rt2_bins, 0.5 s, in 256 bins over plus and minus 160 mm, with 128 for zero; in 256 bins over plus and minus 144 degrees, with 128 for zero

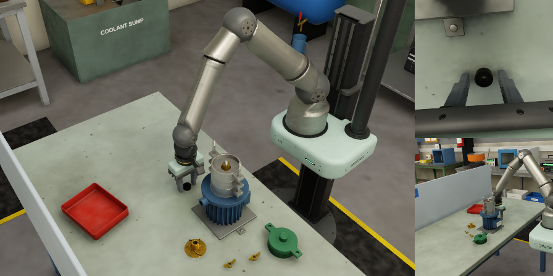R 517 -97 15, 0 0 -100, 100 -6 0, 44. Base. Camera 1121 710 1117, -49 -57 -66, -76 65 1

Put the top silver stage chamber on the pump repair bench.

0 128 129 191 128 128 128 76 128 128 128
